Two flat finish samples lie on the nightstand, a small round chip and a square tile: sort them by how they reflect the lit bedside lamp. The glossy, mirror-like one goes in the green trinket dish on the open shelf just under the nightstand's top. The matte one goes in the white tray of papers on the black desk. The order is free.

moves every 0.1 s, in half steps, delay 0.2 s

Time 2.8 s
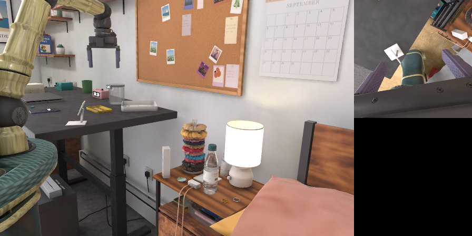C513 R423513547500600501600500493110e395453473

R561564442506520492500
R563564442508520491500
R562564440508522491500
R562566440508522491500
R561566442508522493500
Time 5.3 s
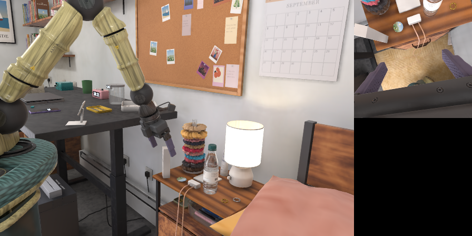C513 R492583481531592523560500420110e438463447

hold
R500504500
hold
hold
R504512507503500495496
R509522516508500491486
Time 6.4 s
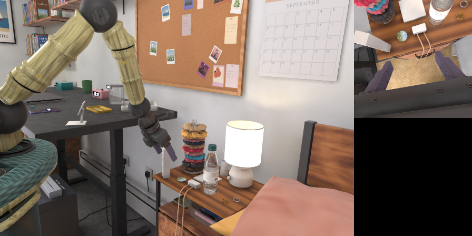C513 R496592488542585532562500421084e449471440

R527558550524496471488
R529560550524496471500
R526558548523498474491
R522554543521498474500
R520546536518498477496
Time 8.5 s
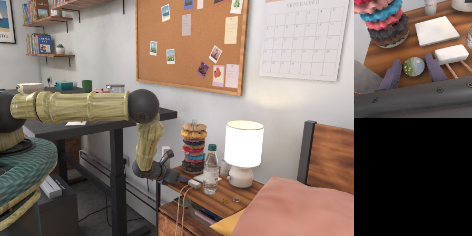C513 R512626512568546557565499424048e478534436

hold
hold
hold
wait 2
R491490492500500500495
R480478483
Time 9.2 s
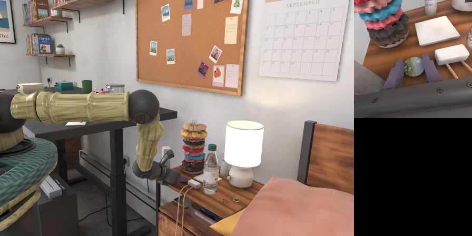C513 R513626512568546557565499424036e478534436

R460480469502498499500
R441492454502496499500
R427502444502494499500
R420510442500494500500e498510454
R430534451500494500500e500536460
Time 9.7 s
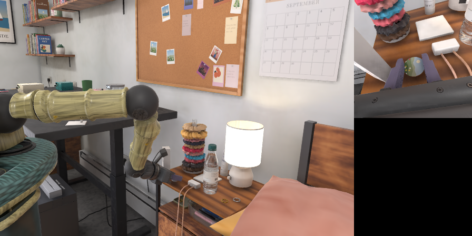C513 R504622505567545559566500425035e478530431

R445562467501492497500e501566470
R469580489501492497500
R486584502502492499500
R496564508
R497542505500498500500
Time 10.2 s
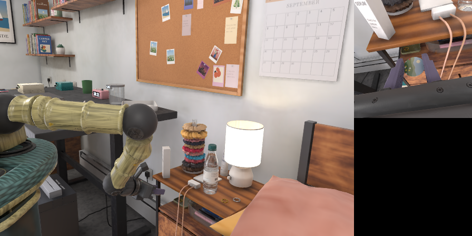C513 R488634495564544563571499429035e478544422

R498522501
R500510500
hold
hold
R507510508
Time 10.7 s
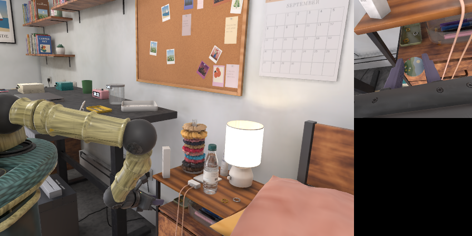C513 R487644496562544565573499431035e477553424

R516520518
R527534531e499518521
R536544539e497528528
R541548543498502501500e497526535
R543546547e495526537
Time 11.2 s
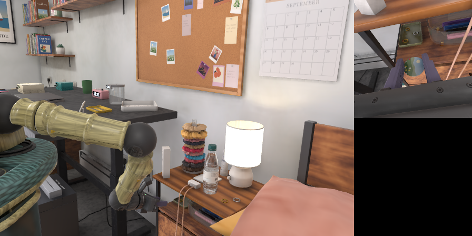C513 R491649501562543565573499431035e477556427

R543538547
R545528547
R545516547
R544510545
R541508543
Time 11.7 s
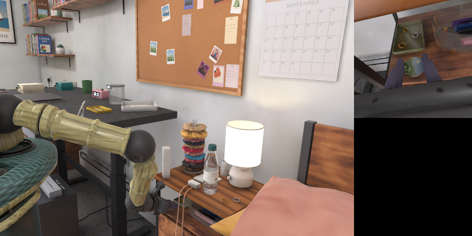C513 R503659514563544564572499431035e475565438

R539506544
R538508540
R534512533e493510525
R522516522e494512513
R509518510e496512506
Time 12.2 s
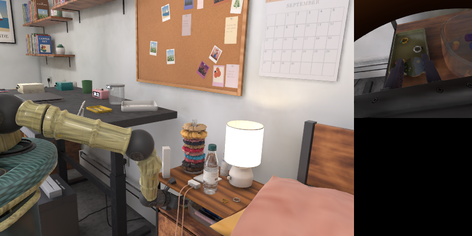C513 R515660525563544564572499431035e474567447

R503512503e499504503
Re500496500
hold
hold
R498506501498500501510
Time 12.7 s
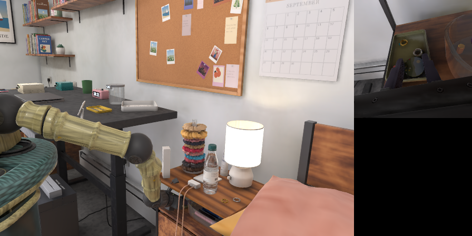C513 R517662528563544565572499431035e472571450

R498504501498500501507
hold
R496502499
R489492493
R481482481
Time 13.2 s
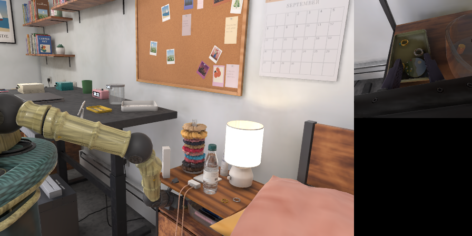C513 R517662528563544564572499431042e472570450

R466484460
R450492443
R441490435e513478441
R439482434
R439468434
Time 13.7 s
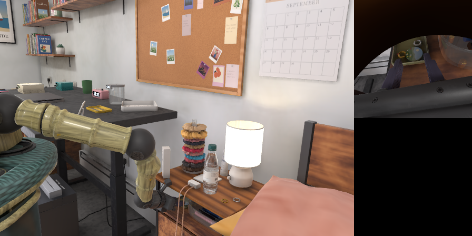C513 R507659518563545564572499431042e475565444

R442452437
R446446444
R452446450
R465456463
R478472478
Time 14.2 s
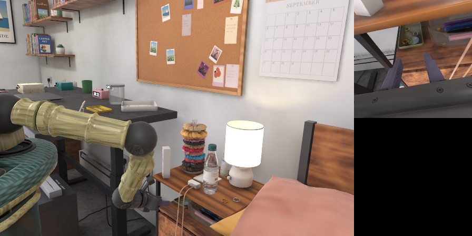C513 R491647501562545564572499431042e477556430

R491488490
R497498497e500494487
Re499498492
hold
hold
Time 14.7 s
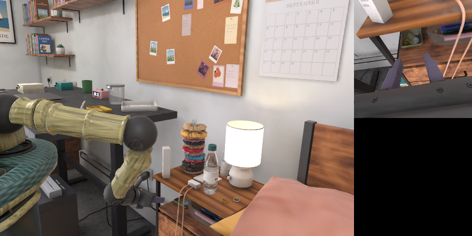C513 R487642497563545564572499431042e478551425

R500502500501500502500
R504494499499500503500
R507480496495500504500
R512458492490498508500
R519436488483496514500
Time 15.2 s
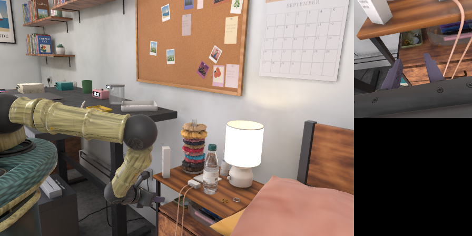C513 R487640497562546564572499431042e478550425

R527422487478494518500
R537414492475494519500e472326517
R549420501473494521505e459338528
R559426514473494521500e451356543
R568436528475494521504e451390558
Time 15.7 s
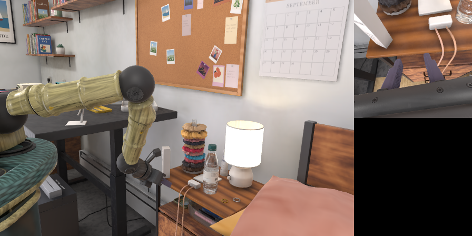C513 R495621494551565556575498434043e476517427

R575446537475496519500e457420569
R576452540475496519504
R577452542476496518500
R576452539476496518505
R572454535476496518500
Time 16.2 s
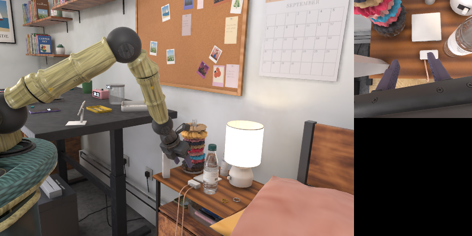C513 R515604503535584541579498438056e465492443

R567456527476494518509
R558464511475494519500
R550476499475494519508
R537516497480492515500
R527558498487490511506
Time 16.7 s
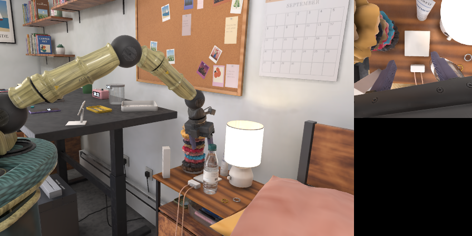C513 R533592510517596523582499443077e463496462

R519584500493488504500
R513590502496488501509
R504588501496490501500
R499580503494492502506
R496564501494496502500
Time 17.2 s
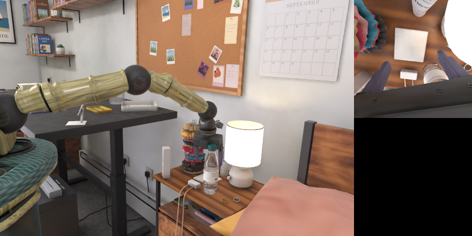C513 R538609510508599515588500452093e469518468

R496546501496498501500
R498524501
hold
R500502500500500500500
hold
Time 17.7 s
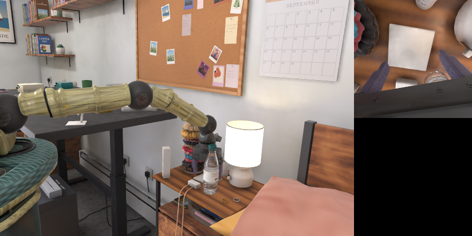C513 R538621510506599512589500455099e470531471

R500502500
hold
hold
hold
R502500499
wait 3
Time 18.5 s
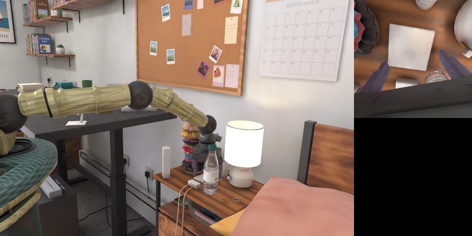C513 R538621510506599511589500455099e470531471

R497508503497510503500
R496512506495522504503
R494516506493528504500
R493516504491530505500
R493516504492528507500
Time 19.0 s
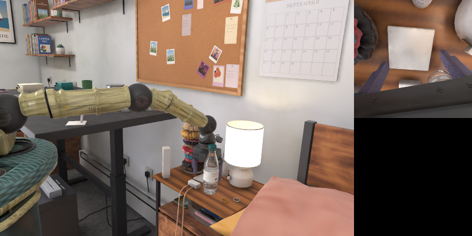C513 R537623511505600508584500446102e470534473

R496518506494526506500
R499518503
R498518501498504501500
R500512500
R500508500
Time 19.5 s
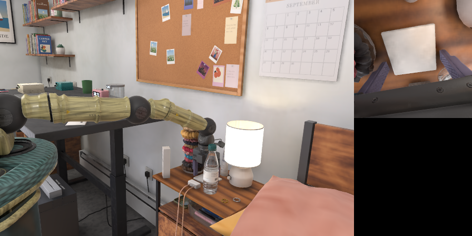C513 R536627512502600502571500430102e468545477

hold
R502502499
hold
R500502500500500500484
hold
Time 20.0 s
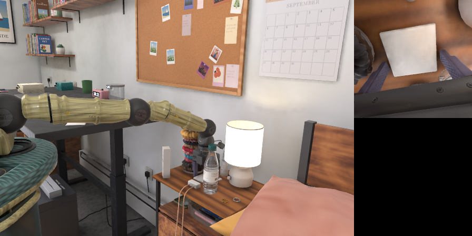C513 R536628512502600502571500430102e468547477

hold
hold
R501502502500500500494
hold
hold
hold
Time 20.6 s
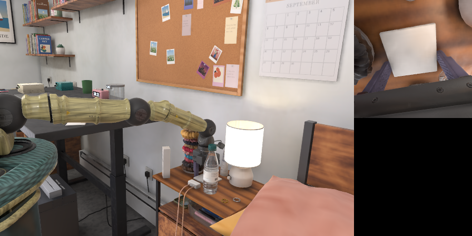C513 R536628512502600502571500430090e468547477

R501488497502498499505
R503474497503494497500
R507468496506486494500
R507470496510476492500
R509462495514472491500
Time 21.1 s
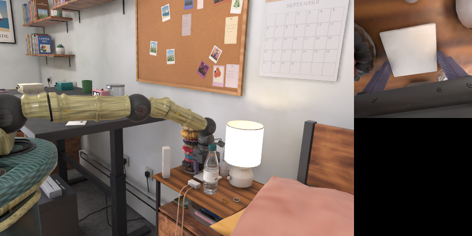C513 R536625512503600503573500431090e468541476

R507448496515474489500
R504432499511488490500
R499416504509500495500
R495406504507506496500
R493402498507508496500
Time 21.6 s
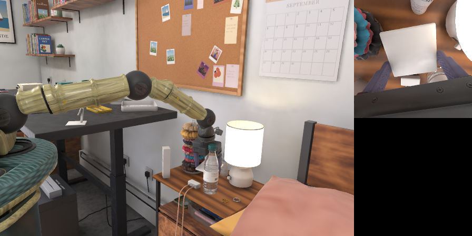C513 R538612511510598515585499447090e469521470

R491400492507508496500
R488400489507506496500
R487396492
R484394497502498499500
R480398504502496499500e470442480
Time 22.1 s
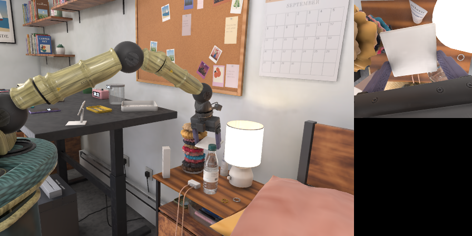C513 R536585510516596521581499441090e463498465

R474402511502494499500
R459416530502494499500
R443436552504494499500
R432462568506492498500
R427482574505492496500
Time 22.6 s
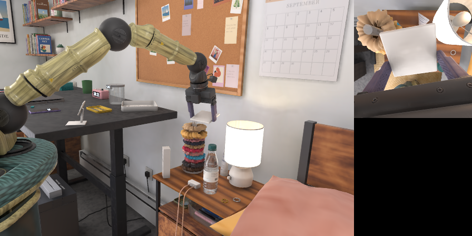C513 R529557513516596524583500444090e454482461

R425490579507494496500
R425492581508494498500
R425494579508494498500
R427494578506494498500
R425496579506494498500
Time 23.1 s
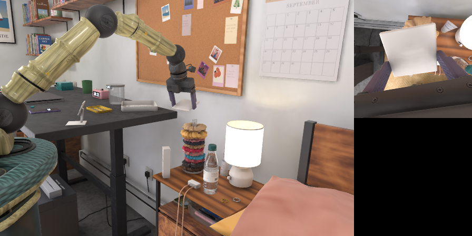C513 R510551533517594530586500450090e442473468

R425496579508494498500
R427500578507492496500
R427500578507492496500
R425502579508494498500
R425502579508494498500
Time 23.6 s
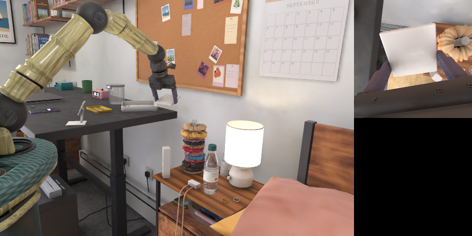C513 R490549555518591536589501455090e432470476

R425504579508494498500
R425506579507494496500
R425506579507494496500
R427506578508494498500
R427506578506494498500
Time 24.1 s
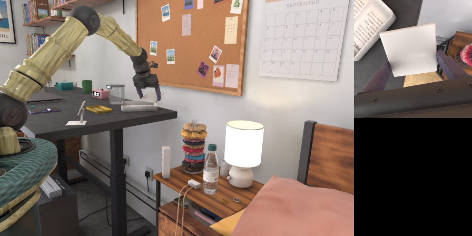C513 R469550577518588543592500460090e423471487

R426506577505494496500
R429504573507494496500
R438504562508496498500
R454504546506496498500
R470504531
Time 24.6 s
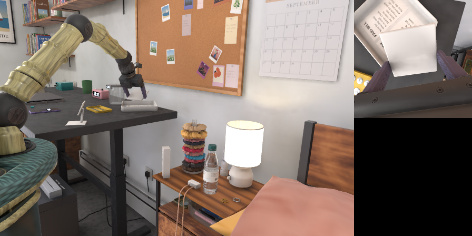C513 R449551598518585549594500465090e413476500

R486502515
hold
hold
hold
hold
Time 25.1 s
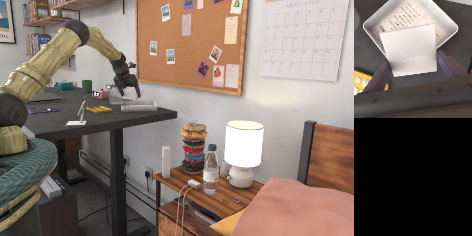C513 R442552606518584551594499467090e409480504

R506508511500500500509
R511516526
R516526543
R517530551
R517534553
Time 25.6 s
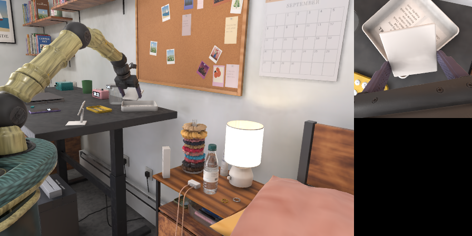C513 R443553608518584551594500467090e410483506

R519534551
R514538537
R507542521
R504538511
R502534508
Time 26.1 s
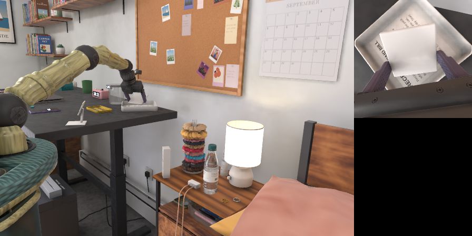C513 R448562621518584551595500467091e413503517

R504528507
R502522506
R503518501
hold
hold
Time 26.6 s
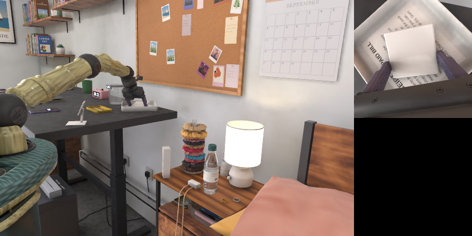C513 R448570624518584551594500467091e414510520

R500504500499500498514
R500502500
R500500500
R501494497
R500482494
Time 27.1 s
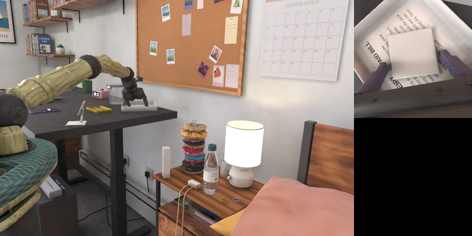C513 R448571624518584551595500467104e414511520

R496468487
R491448473498500501500
R486434458496500501503
R478432438492500502500
R472438421487498504500
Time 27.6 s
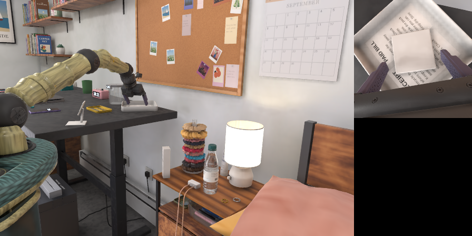C513 R448563621518584551595499467104e413503517

R472444419487500504500
R475452424487500504500
R482466443489500504500
R488478464492500502500
R494492483
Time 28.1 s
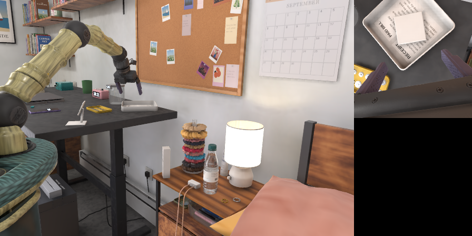C513 R441546602515589543595499468107e409479504

hold
hold
R500504500
hold
hold
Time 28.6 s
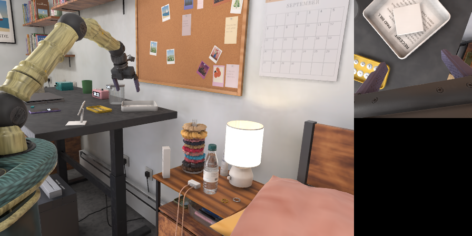C513 R439543597514591540595499468107e408475500

hold
hold
hold
hold
hold
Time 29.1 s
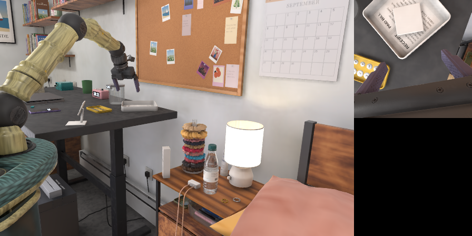C513 R439543597514591540595499468107e408475500

hold
hold
hold
hold
hold
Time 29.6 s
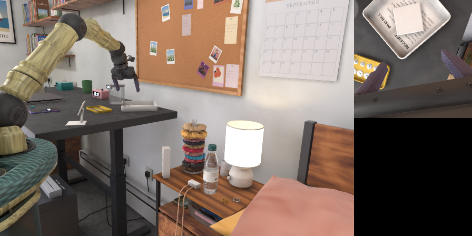C513 R439543597514591540595499468107e408475500

done
